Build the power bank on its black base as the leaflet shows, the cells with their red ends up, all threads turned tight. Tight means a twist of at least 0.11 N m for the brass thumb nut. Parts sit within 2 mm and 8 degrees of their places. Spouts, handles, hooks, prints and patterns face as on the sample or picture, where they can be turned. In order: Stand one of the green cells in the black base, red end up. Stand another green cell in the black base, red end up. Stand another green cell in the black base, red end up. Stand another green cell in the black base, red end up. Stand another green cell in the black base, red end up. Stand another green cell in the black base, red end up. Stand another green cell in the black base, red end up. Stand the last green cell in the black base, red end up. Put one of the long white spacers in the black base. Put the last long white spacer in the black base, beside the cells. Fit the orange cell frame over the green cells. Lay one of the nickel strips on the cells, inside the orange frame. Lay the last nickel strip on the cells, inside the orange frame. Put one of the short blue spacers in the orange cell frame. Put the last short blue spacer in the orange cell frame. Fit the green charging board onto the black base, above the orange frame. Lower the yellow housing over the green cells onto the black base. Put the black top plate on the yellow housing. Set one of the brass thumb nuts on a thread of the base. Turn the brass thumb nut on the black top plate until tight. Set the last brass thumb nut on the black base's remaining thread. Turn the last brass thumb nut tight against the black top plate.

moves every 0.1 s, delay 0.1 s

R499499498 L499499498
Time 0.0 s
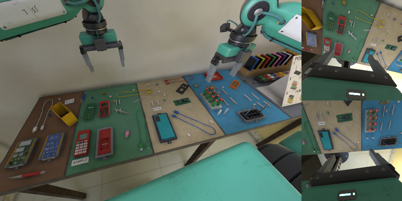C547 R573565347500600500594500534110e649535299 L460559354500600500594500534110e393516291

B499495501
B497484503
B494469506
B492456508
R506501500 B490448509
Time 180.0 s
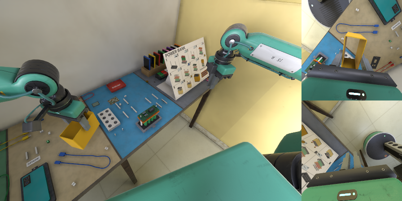C547 R575586358500600500520500402011e648549304 L439592307499600500403499525054e360527261

L547495524500513500500e538494545
L547496524501513500500e540497542
L547496524501513499500e540499538
L546496524501513499500e541501535
L546496525501513499500e543501532
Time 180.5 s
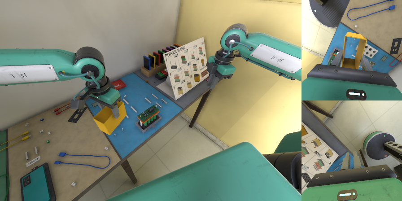C547 R574586358500600500520500402011e648549304 L465590321500600500412500548054e381524285

L546496525501513500500
L546496524500513500500
L543496522500513500500
L527497513501508499500
L508498504
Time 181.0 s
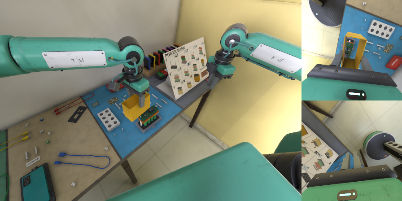C547 R574586357500600500520500402011e648549304 L490589335500600499427500568054e404525300

hold
hold
hold
hold
L500499498
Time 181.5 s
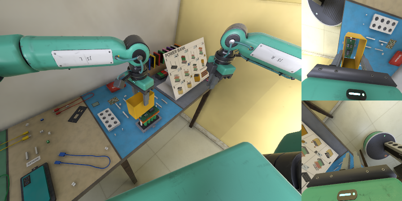C547 R574586357500600500520500402011e648549304 L492588337501600501428500569054e406525301

L499499497
hold
hold
hold
L515503507500504500500
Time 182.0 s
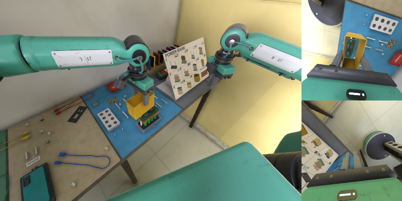C547 R574586357500600500520500402011e648549304 L492588336500600501428500569054e406525301

L527508514500508500500
L522513511500506501500
L508514503
L499509499
hold
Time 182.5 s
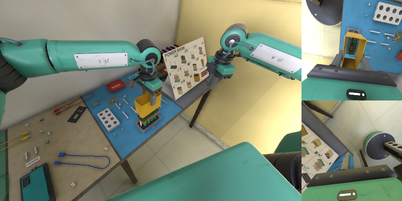C547 R574586357500600500520500402011e647549303 L500594341499600500433500575054e414528305

hold
hold
L500505499
L500511499
L499511499
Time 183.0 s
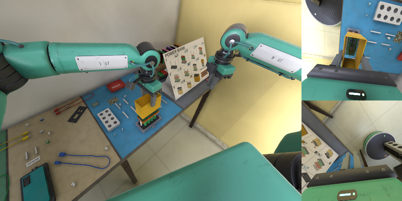C547 R574586357500600500520500402011e648549304 L500595341500600500433500575054e414529306

L499508499
L499507498
L500508498
L500508499
L499508499
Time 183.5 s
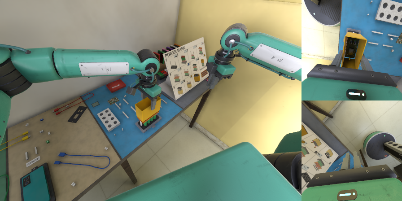C547 R574586357500600500520500402011e648549304 L500601341500600500433500575054e415532306

L499507499
L499507499
L500512498
L499520498
L499523499
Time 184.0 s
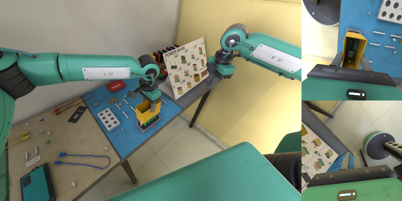C547 R574586357500600500520500402011e648549304 L500606341500600500433500575054e415535307

L499521499
L500515499
L500508499
L499503499
hold
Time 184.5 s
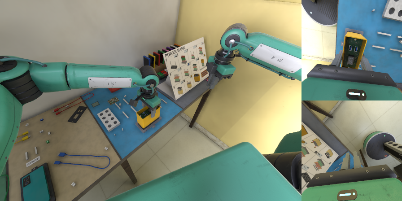C547 R574586357500600500520500402011e648549304 L500616341500600500433500575054e416541308

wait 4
L499498498
hold
hold
hold
L500500499501501499500
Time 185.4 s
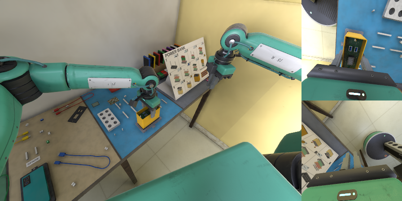C547 R574586357500600500520500402011e648549304 L500616341500600500433500575054e415541308

L500501499
hold
L499500499
L500500498
hold
